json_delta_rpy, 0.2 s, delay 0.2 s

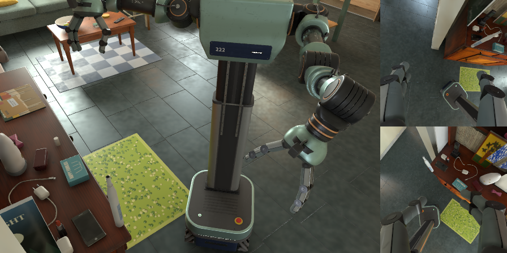R 420 -450 1467, 42 1 -91, -8 -100 -5, 65, tips 0 -42 146, 12 40 147, -12 40 147. L 744 99 1346, 20 -44 -87, -64 -74 23, 126, tips 0 75 145, 12 -74 147, -12 -74 147. Camera 1213 -17 1889, -75 -12 -65, -16 99 1

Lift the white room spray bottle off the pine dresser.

{"right": {"position": {"x": 20.2, "y": 13.7, "z": -24.8}, "rotation": {"roll": 2.6, "pitch": -0.3, "yaw": 4.0}}, "left": {"position": {"x": -0.6, "y": 0.6, "z": 0.2}}}
